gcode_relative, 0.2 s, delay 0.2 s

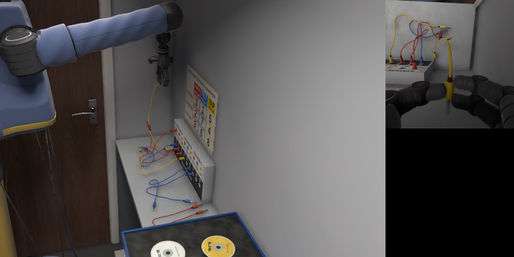R 803 172 381, 4 -1 -100, 20 98 0, 6, tips 0 -16 159, 15 13 160, -15 13 160. Base. Camera -64 -1661 1144, 45 77 -45, 88 -48 6

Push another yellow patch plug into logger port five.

G91 G1 X1.3 Y0.3 Z38.4 A0.1 B-0.1 C0.4 S0.0
M100 (index) 0.0 -1.3 -0.6
